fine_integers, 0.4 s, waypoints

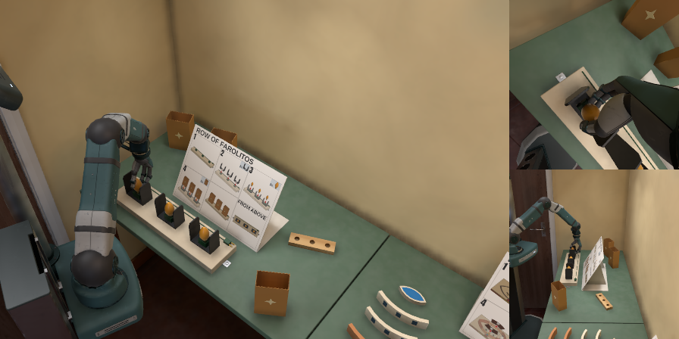R 302 468 94, -51 -33 -80, 67 43 -60, 37, tips 16 22 124, 24 74 125, 7 73 125. Base. Camera 42 -846 1451, 35 61 -70, 88 -48 2
30199,46835,9436,-13060,-23868,7998,3680,1577,2180,12415,2408,7377,12489,667,7345,12477,0,0,0

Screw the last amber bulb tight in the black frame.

30138,46920,9381,-8457,-26794,8998,3426,1550,2268,12399,2408,6977,12489,662,7391,12481,-1,1,2
